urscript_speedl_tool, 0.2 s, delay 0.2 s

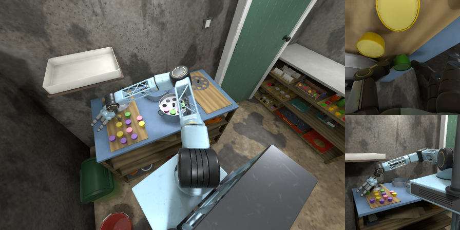R -518 877 633, -47 87 15, -51 -13 -85, 42, tips 0 -34 176, 30 116 165, 0 31 178, -30 118 163. Camera 930, 0 80 61, 100 0 0

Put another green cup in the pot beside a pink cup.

speedl(in_tool([0.119, -0.021, -0.193, 0.00, 0.00, 0.00]), a=5)
rq_move(210)
set_thumb([0.000, 0.000, 0.000])
set_index([0.000, -0.028, 0.018])
set_middle([0.000, 0.000, 0.000])
set_ring([0.000, 0.000, 0.000])
